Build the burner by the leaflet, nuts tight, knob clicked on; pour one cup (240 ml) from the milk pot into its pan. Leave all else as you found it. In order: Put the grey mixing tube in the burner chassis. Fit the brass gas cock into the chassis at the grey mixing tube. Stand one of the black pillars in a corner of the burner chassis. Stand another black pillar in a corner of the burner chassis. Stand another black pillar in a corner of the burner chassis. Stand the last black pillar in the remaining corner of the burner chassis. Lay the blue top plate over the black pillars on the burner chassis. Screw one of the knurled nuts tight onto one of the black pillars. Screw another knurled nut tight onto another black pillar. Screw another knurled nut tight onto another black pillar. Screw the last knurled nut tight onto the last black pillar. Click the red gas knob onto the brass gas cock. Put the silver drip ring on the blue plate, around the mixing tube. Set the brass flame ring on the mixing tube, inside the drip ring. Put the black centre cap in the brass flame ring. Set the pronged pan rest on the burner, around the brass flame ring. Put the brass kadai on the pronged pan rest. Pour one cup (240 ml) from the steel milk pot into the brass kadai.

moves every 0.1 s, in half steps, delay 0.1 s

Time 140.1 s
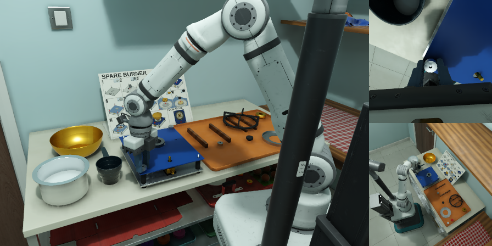C525 R468627435500600500556500583023e534506412

R500500500500618500500
R500500500502618501500
R500500500502618501500
R500500500500618500500
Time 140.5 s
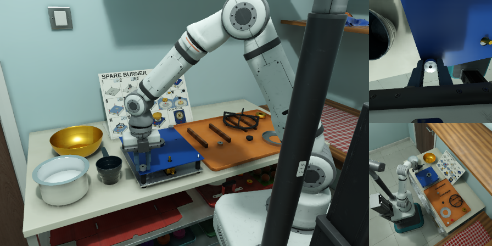C525 R468627435500600500598500518023e534506412

R500500500500620500500
R500500500501620498500
R500500500501618498500
R500500500501618498500
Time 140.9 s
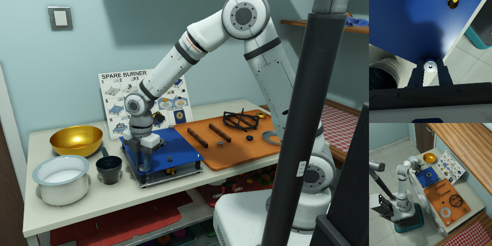C525 R468627435500600500580500440023e534506412

R500500500500620500500
R500500500500620500500
R500500500501618498500
R500500500503618499500
